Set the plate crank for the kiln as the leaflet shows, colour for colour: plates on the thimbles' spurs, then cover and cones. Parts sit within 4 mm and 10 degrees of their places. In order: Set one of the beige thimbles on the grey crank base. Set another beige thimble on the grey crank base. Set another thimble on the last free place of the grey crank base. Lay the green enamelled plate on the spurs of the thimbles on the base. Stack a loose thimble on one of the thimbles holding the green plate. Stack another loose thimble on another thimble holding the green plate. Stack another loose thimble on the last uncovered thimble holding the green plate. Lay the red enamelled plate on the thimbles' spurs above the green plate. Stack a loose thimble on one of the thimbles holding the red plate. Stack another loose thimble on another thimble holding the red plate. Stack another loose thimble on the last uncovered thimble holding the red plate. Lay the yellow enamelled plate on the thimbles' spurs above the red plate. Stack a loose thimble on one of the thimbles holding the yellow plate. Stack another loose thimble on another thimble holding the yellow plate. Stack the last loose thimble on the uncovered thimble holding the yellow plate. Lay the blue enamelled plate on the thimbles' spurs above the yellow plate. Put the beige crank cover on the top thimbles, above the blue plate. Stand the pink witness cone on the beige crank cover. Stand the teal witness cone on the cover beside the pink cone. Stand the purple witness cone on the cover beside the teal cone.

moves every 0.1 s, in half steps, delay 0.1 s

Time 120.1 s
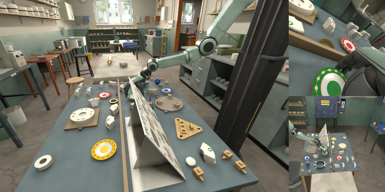C529 R480614465498600500402498518103t519496649i531619651m508618650r487551568e594530461

R554446482500474500500
R579468475498464499500
R594486471498456499500
R604496468500450500500
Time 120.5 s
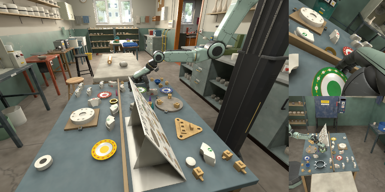C529 R492602462498600500400498500103t519496649i531619651m508618650r487551567e609536461

R606500467500448500500
R606502467498446499500
R606506467498446499500
R605510469500448497500
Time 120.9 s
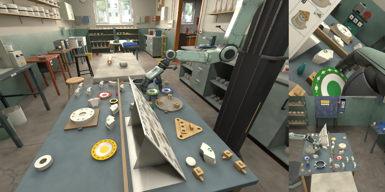C529 R515601454497600500408497462103t519496649i531619651m508618650r487552567e628540460

R601514471500448497500
R586512475498454496500
R564510482498468496500
R540508489500480497500
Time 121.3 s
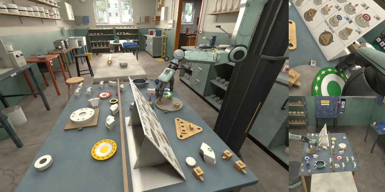C529 R536603447498600499428498430103t519496649i531619651m508618650r487552567e640540459

R516504494
R503502500
hold
hold
